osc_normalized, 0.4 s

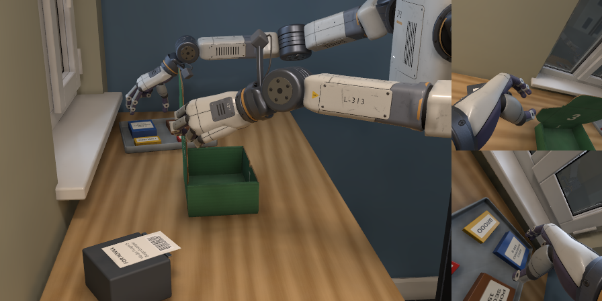R 742 -457 83, 13 -25 -96, 97 23 7, 88, tips 15 -4 124, 24 98 126, 7 98 125, -10 40 66, -21 39 60. L 606 246 252, 23 -79 -57, -96 -29 0, 34, tips 15 -22 124, 24 -71 126, 6 -71 125, -10 -40 66, -22 -39 59. Base. Camera 620 1270 579, -6 -94 -35, -100 7 0

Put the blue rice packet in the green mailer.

[0.090, 0.002, -0.188, 0.000, 0.000, -0.015, -0.84, 0.000, 0.000, 0.000, 0.000, 0.000, 0.000, 0.000, 0.000, 0.000, 0.000, 0.000, 0.000, 0.000, 0.000, 0.000, 0.000, 0.000, 0.000, 0.000, 0.000, 0.000, 0.30, 0.000, 0.000, 0.000, 0.000, 0.000, 0.000, 0.000, 0.000, 0.000, 0.000, 0.000, 0.000, 0.000, 0.000, 0.000, 0.000, 0.000, 0.000]
